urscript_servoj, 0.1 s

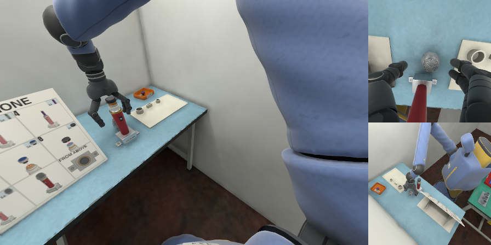R joints 134 -4 -118 97 -54 39 -120, 658 223 840, 0 0 -100, 68 -73 0, 102, tips 0 -65 177, 15 59 178, -15 60 178. Torso joints 370. Base. Camera 139 -16 1195, 75 -14 -65, -18 -98 0
servoj([2.3365, -0.0659, -2.0563, 1.6937, -0.9365, 0.6892, -2.1011])
rq_move(84)
set_thumb([0.000, -0.065, 0.177])
set_index([0.015, 0.059, 0.178])
set_middle([-0.015, 0.060, 0.178])
set_torso([0.370])
set_base([0.000, 0.000, 0.0000])

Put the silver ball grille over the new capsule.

set_thumb([0.000, -0.064, 0.176])
set_index([0.015, 0.063, 0.178])
set_middle([-0.015, 0.062, 0.178])
set_base([0.000, 0.000, 0.0002])
